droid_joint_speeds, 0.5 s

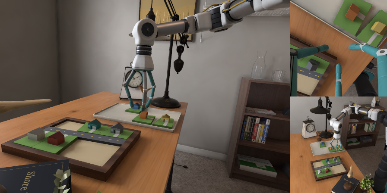R joints 83 78 -97 103 -95 76 34, 432 -395 108, -1 0 -100, -99 14 1, 58, tips 0 -35 199, 31 18 199, -31 18 199. Torso joints 390. Base. Camera 312 265 297, 15 -96 -22, -98 -17 7

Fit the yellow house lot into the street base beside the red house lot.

[-0.17, 0.50, -0.05, 0.06, 0.01, -0.24, -0.43, 0.67, 0.000, 0.000, 0.000, 0.000, 0.000, 0.000, 0.000, 0.000, 0.000, 0.000, 0.000, 0.000, 0.000]
